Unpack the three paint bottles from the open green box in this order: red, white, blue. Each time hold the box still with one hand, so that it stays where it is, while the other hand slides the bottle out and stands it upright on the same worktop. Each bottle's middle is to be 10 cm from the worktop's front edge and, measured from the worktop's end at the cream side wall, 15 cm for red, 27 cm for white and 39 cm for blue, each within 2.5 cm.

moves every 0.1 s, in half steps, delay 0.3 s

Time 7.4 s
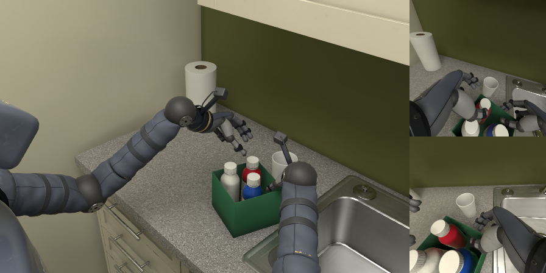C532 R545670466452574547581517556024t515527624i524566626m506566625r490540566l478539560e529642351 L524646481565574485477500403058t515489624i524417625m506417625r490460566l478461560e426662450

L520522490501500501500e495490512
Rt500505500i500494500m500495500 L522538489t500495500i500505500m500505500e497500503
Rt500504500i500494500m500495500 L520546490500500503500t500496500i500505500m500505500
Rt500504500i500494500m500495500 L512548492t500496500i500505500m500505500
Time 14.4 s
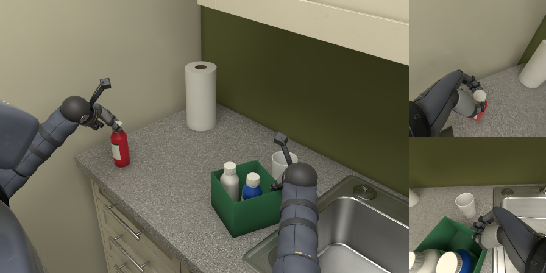C532 R545670466452574547581517556000t516538624i525553626m507553626r490542557l478542552e529642351 L430659527554577533553500415026t515475624i523435625m506434625r490457556l478458551e361668453

Lt500503500i500497500m500497500
Lt500503500i500496500m500496500
Lt500510500i500488500m500489500r500501504l500500502
Lt500511500i500486500m500487500l501502505
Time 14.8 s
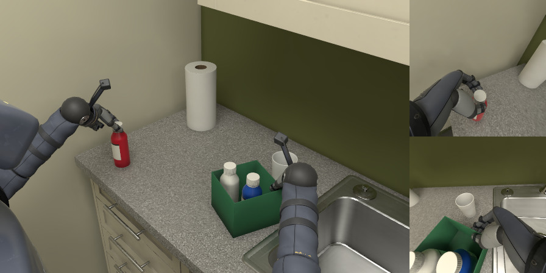C532 R545670466452574547581517556000t516538624i525553626m507553626r490542557l478542552e529642351 L430659527554577534553500415031t514478624i524432625m506431625r490457556l478458551e361668452

Lr500503504l501503505
Lm501495500r500501505l501502505
Lt501501500r500501505l500500503
Lr500499503l500500502
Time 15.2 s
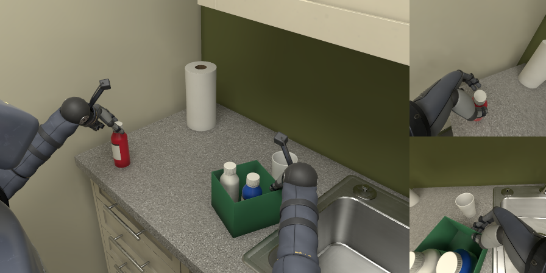C532 R545670466452574547581517556000t516538624i525553626m507553626r490542557l478542552e529642351 L430659527554577534553500415055t514488625i524418625m506418626r490459560l479460555e361668452

Lr500500502l500500502
hold
hold
L500482500
L500462500
